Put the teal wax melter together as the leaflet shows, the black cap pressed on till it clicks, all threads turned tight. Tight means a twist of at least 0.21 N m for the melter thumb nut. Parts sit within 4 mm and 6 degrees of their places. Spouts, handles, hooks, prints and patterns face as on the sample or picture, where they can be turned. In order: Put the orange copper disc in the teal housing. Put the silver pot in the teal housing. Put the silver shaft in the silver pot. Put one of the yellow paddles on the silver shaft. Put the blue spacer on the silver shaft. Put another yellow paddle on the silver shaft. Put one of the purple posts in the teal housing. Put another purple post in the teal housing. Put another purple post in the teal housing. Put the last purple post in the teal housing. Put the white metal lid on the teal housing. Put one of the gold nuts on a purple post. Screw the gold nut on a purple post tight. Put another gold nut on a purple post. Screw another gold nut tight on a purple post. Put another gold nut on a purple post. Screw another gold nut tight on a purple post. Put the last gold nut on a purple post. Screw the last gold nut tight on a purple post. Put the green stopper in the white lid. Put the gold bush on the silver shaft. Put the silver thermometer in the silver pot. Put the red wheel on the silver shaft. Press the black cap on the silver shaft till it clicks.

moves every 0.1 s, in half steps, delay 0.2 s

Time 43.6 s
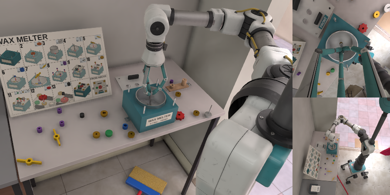C539 R525658446507600501549498413001t500497698i508505698m492504698e607582459

Rt500501500i495499499m505499499
Rt500499500i501500500m499500500
Rt500499500i501501500m499501500
Rt500498500i501501500m499501500
Rt500497500i501501500m498501500
Rt500492500i505503500m495503500
Rt500490501i506504500m494504500
Rt500491501m496503500
Ri501501501m499501501
hold
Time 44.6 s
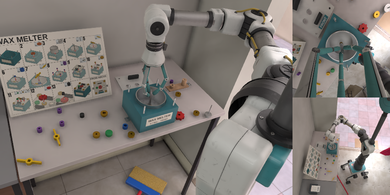C539 R525658446507600501549498413017t500488699i514508699m486507699e607582459

Rt500499500i499499500
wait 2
R500468497500498500500
R496442495500494500500t500497500i503502500m498502499
R477426485498490501500t500494500i505503500m495503499
R452432471498486501500t500495500m496503500
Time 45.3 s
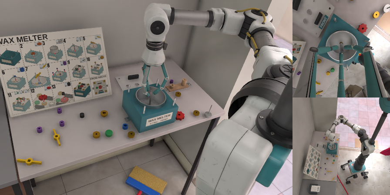C539 R525656446507600501549498413022t500483699i515509699m485509700e607582459

R422464457498484501500
R400498447498482501500
R389524439500480503500e387502500
R386534437500480503500
R386536437500480503500
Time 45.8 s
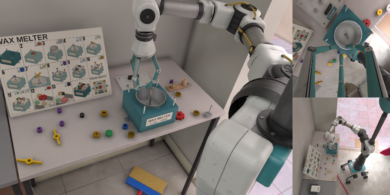C539 R512647440506600501558497419033t500477699i520511699m480512700e596579460

R387538436498482504500
R386540437498482504500
R387538439499482506500
R386538437501480504500
R387538436501480504500
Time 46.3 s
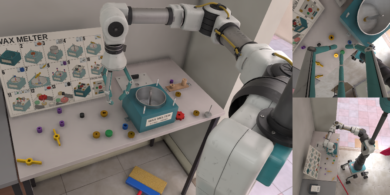C539 R488656427505600500569497428033t500477699i520511699m480512700e570581458

R386536437501480504500
R387538439499482506500
R388538438498482504500
R388538438498482504500
R389542439501480504500
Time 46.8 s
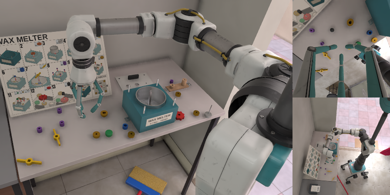C539 R466663416503600500578498437033t500477699i520511699m480512700e547586449

R397548443501482504500
R422554457501484504500
R452558471501488504500
R478542486
R493522493
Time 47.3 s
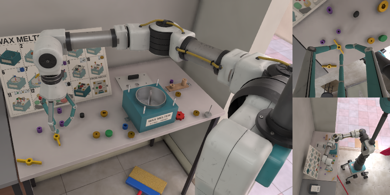C539 R443674404501600500586499448033t500477699i520511699m480512700e527592434

hold
hold
hold
R500512497
R502526496
R504534495
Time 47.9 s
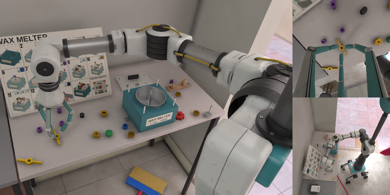C539 R441678403500600500587500450033t500477699i520511699m480512700e525595432

R504532495
R504522495500498500500
hold
hold
Rt500502500i498499500m502498500
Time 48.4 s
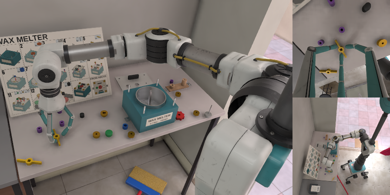C539 R442684403500600500587500450033t500477699i520511699m480512700e525598432

Rt500505500i496498500m504497500
Ri496498500m504497500
R499498498t500505500i496498500m505497500
Rt500505500i496498500m505498500
Rt500505500i496498500m505498500
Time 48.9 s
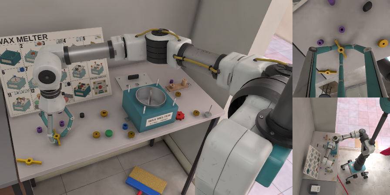C539 R442685403500600500587500451026t500480699i517510699m483510700e525598432

Rt500501500i501500500m501500500
Rt500503499i495496498m506496498
R500498497t500508497i489493496m511493496
Rt500511496i484491494m514491494
hold
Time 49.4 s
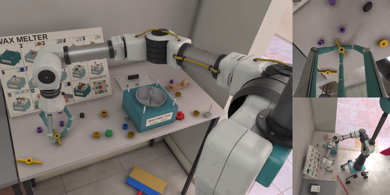C539 R442685403500600500587500451019t500484700i515509700m487508700e525598431

hold
Ri486492495
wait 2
R514476505500492500500
R528454512500480500500
R552440524500468500500
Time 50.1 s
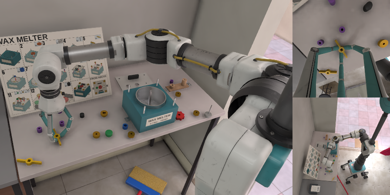C539 R442685403500600500587500451017t500486699i514508699m488507699e525598431

R569440531500460500500
R583446539500456500500
R586450541500452500500
R590454543500452497500
R590454543500452497500e582468552
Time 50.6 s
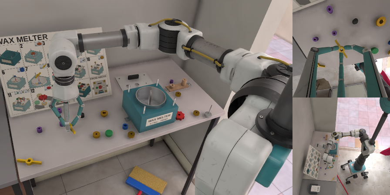C539 R454674409499600500597501474017t500486699i514508699m488507699e535592441

R590456543500452497500
R589456542499452498500
R589456542500452500500
R590456543500454500500
R592456542502454499500
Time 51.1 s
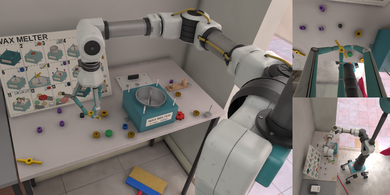C539 R472665418499600500600501509017t500486699i514508699m488507699e553586452

R592456542500452497500
R589456542500452497500
R589456542499452498500
R589458542499452498500
R590456543500452500500
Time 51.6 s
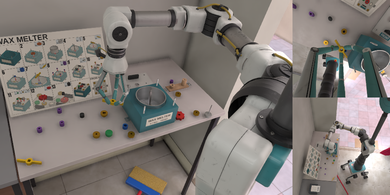C539 R491656428499600500591500542017t500486699i514508699m488507699e573582458

R590458543502454499500
R592460545502454499500
R593468544500452497500e605488495
R593476544499452498500
R581492537499458498500
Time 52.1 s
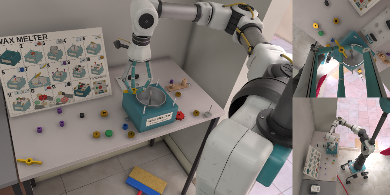C539 R510648437499600500572500569017t500486699i514508699m488507699e594579460

R567506531500466500500
R541510520502478499500
R520506508
hold
hold
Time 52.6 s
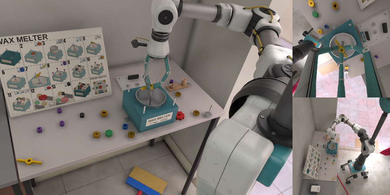C539 R525648445499600500552500585017t500486699i514508699m488507699e612579458

Ri486491494m513493494
hold
R500500497499502498500
R499504496496504495500
R499508496496504495500
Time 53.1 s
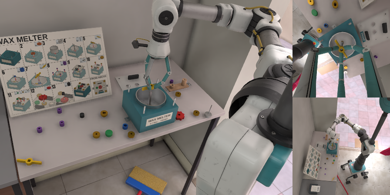C539 R525648445500600500551500586017t500486699i514508699m488507699e612579458

R499510496
R500510497500502497500
R502510499
R502512499
R500512497500500500500
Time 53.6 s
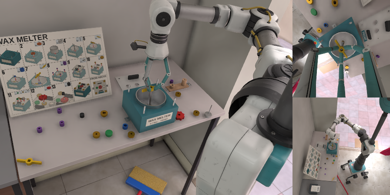C539 R525650445503600498553500585017t500486699i514508699m488507699e611580459

R500512497
R500510497
R500508497
R500504497
hold
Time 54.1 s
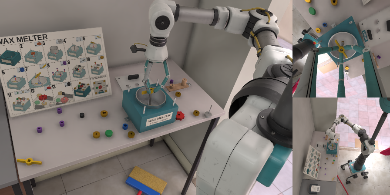C539 R525653445503600498553500585017t500486699i514508699m488507699e611581459

hold
hold
R503518500
R507540503
R508562504
R505568504
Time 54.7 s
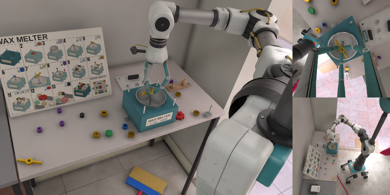C539 R525655445503600498553500585017t500486699i514508699m488507699e611581459

R504566502
R503560500t500507498i489494496m509494497e502514499
R502542499t500502499i496498499m503498499
Rt500499500i501500500m500501500
Rt500499500i501500500m499501500
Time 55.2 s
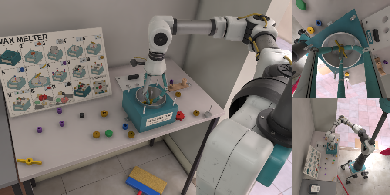C539 R526669446503600498553500585017t500485699i514508699m488507699e612586458

Rt500498500i502501500m499501500
Rt500498500i502501500m498501500
Rt500496500i503502500m497502500
Ri502501500m496502500
Rt500497500
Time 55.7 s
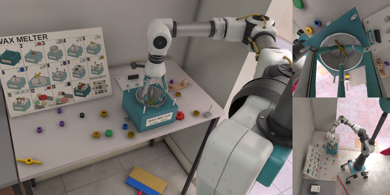C539 R526671446503600498553500585023t500482699i517510699m486509699e612586458

Rm498501500
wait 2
R500470497m499500500
R499440496500502500500t500497500i503501500m497501500
R498406494502508499500
R492388489503516498500i502501500
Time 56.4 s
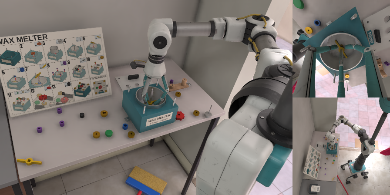C539 R526670446503600498553500585030t500479699i518511699m482511699e612586458

R475392472503520498500
R453410452503520498500
R432448433504520499500e415474509
R418484416503522498500
R411514411504522499500
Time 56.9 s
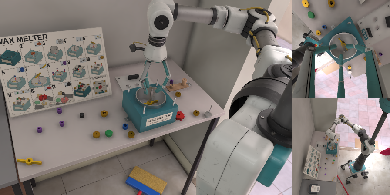C539 R524652444503600500560498580036t500476699i521512700m479512699e607580459

R411536411504522499500
R425564426504522499500
R443590442504522499500
R466612463504520499500
R483618480503520500500e472550496
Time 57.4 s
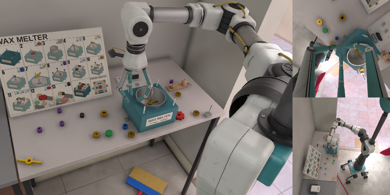C539 R506653427505600502573495568036t500476699i521512700m479512699e583580460

R496606491503514500500
R501586494
R502554496
hold
hold
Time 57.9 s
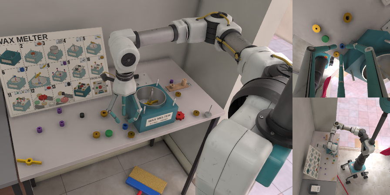C539 R501675422506600504581493559036t500476699i521512700m479512699e575589459

hold
hold
R500512497
R502526499
R503534500
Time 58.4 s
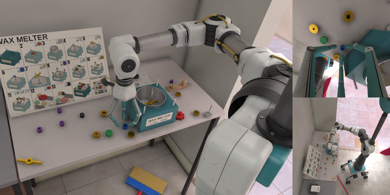C539 R502679422506600504581493559036t500476699i521512700m479512699e575591459

R503532500
hold
R502510496
hold
R500500497t500502500i497499500m503499500
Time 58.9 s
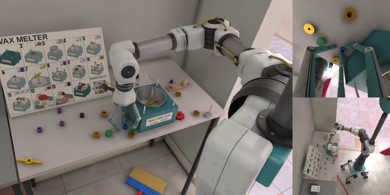C539 R502685423506600504581493559036t500476699i521512700m479512699e575593458

Rt500504500i495498500m504498500
Rm504498500
Rt500504500i496497500m504498500
Rt500504501i497498500m504498500
hold
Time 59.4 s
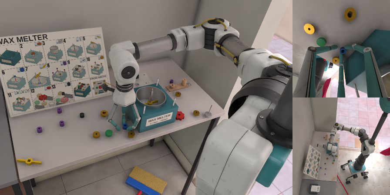C539 R502685422506600504581493559027t500479699i516510700m483510699e575594458

Rt500501500i497499499m503499499
Rt500504498i492496497m508496497
Rt500508497i486493495m513493495
Rt500508497i486493495m513493495
Rm513495495
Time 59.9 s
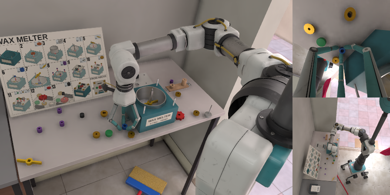C539 R502685423506600504581493559019t500485698i515507699m485507699e575594458

hold
Rt500504499m514495496
Ri486495495
hold
hold
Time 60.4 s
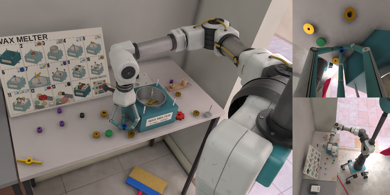C539 R502685423506600504581493559016t500487697i514505699m486506698e575594458

R492498496i486496495
R485498493m514496495
R481498491
R483498493t500503499i489497497m510497497
R488498494t500501500i496499499m503499499
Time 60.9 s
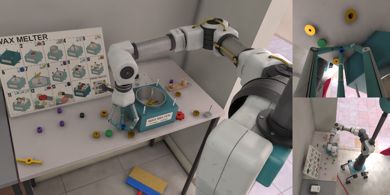C539 R501685422506600504581493559016t500487698i514505699m486506699e574594458

Rt500499500i501500500m499500500
R498498497t500499500i501501500m499501500
Rt500498500i501501500m499501500
Rt500497500i502501500m498501500
Rt500494500i505503500m496503500
Rt500494501i504504500m496504500
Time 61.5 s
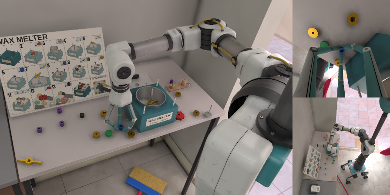C539 R499685422506600504581493559020t500485698i516506699m484507699e572594458

Rt500495501i503504500
Rt500496501m499502500
Rt500496501
Rt500496501
R500498497498500501500t500499501i499500500m501500500
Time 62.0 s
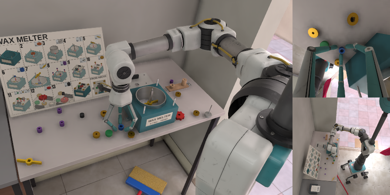C539 R499685422506600504581493559034t500478698i521511699m479511699e572594458

R507496503495500506500t500502500i495498499m505498499
R512494506493500510500t500507498i490495497m510495497
R512494506494500512500t500510497i486493496m514492496
Rt500497502i504502502m496502502
Ri507504503m492504503
Rt500494502i508504502m492505502
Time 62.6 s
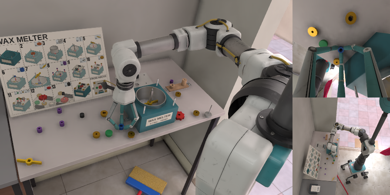C539 R500685423500600500581500559018t500482697i513508697m487507697e578594459

Rt500499500i503501500m497502500
Rm501500500
Rm501499500
R499500496
Rt500506500i496498500m504497500
R498500497
Rt500506500i496498500m505498500
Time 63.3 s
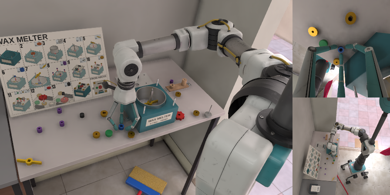C539 R500685423499600500581500559033t500477700i520511699m480511700e579594459

Rt500506500i496498500m505498500
Rt500506500i496498500m505498500
Rt500501500i500501500m501499500
Rt500504498i494497498m506496497
R500498497t500508496i489493495m511493495
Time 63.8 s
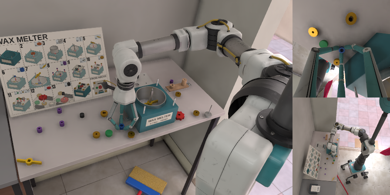C539 R499685422499600500581500559019t500486700i515509700m486508700e579595459

Rt500511495i485491494m515492494
Rt500510497
hold
hold
hold
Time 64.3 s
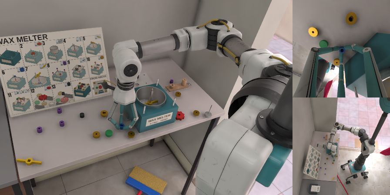C539 R499685422499600500581500559016t500488698i515508699m487507699e579595459

hold
R500470497
R500440497
R500406497
R504386499
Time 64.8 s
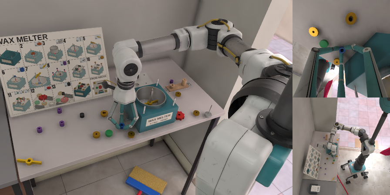C539 R499683422499600500581500559016t500488699i515508699m487507699e579594459

R510384507499508498500e525446507
R522392516499520498500m515494495
R534408527499532498500
R543426536502540499500
R553444543502544499500
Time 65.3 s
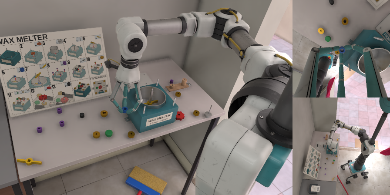C539 R501663424499600500583501556016t500488699i515508699m487508699e582585460

R558456549500546500500
R562466552500546500500
R564470555500546500500
R564474555500546497500
R564476555500546497500
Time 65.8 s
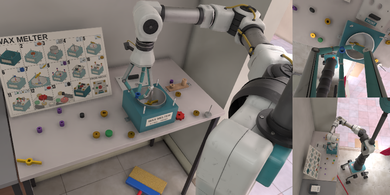C539 R513651434499600500597501525016t500488699i515508699m488508699e596580460

R561486550500540497500
R550494543502532499500i485493495
R534500527502520499500
hold
R507498503
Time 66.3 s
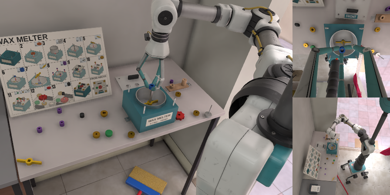C539 R524648444500600500600500498016t500488699i515508699m488508699e612580458

hold
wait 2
R498500497
R494502495
R494506495
R495510494
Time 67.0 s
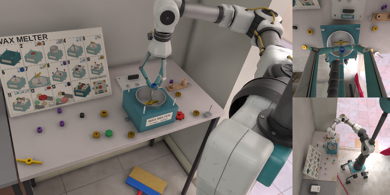C539 R527648447500600500600500494016t500488699i515509699m488508699e614580458

R499512496
R499512496500500503500e510500497
R500510497
R499510498t500508498m515495495
R500510497500500500500
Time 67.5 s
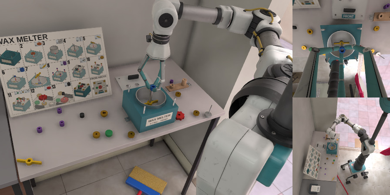C539 R526650446501600500600499494016t500488699i515509699m488508699e613581458

R500512497
R500510497
hold
hold
Ri484494495m515494495
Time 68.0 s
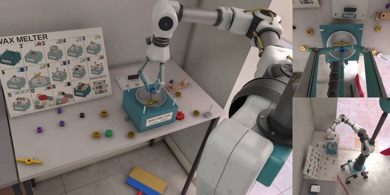C539 R526654446500600500600500494016t500488699i515509699m488509699e614581458

hold
hold
R499514498
R499532498
R499548496
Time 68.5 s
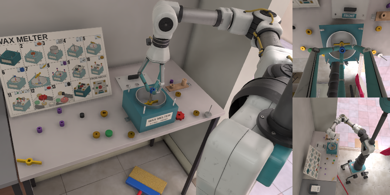C539 R526654446500600500600500494016t500489699i515509699m488509699e614581458

R499556496
R500554497
R500548497t500505498i488494496m511495496
R500532497t500502500i496498499m504498499
R500516497t500499500i501500500m499500500
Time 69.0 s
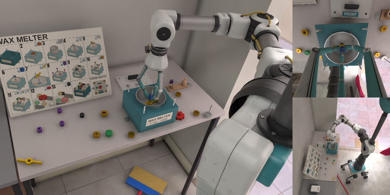C539 R526663446500600500600500494016t500489699i515509699m488509699e613584458

Rt500499500i501501500m499501500
Rt500498500i501501500m499501500
Rt500498500i502501500m498501500
Rt500493500i505503500m496503500
Rt500493500i504502500m496502500
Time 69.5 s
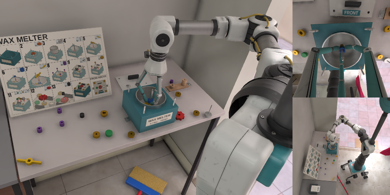C539 R526668446500600500600500494021t500486699i517510700m486510700e613586458

Ri501500500m497501500
Rt500498500i498498500m499499500
hold
hold
R500468497
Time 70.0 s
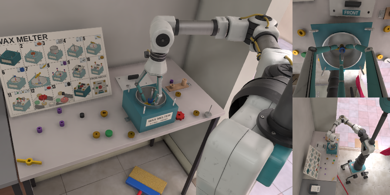C539 R526668446500600500600500494031t500479700i520512700m481511700e613586458

R499434496500498500500t500499500i501501500m499500500
R496396495500494500500e504466499
R489382488500488500500e491460501
R459406468500484500500
R427446444502484499500
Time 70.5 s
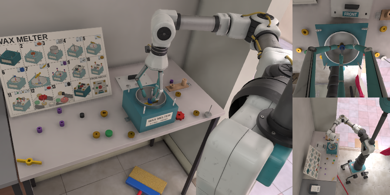C539 R526659446499600500600501495032t500478700i519511700m481511700e614583458

R400488427500484497500
R389514418500484500500
R386528414500484500500
R386532414500484500500e368510494
R386534414500484500500e366510486
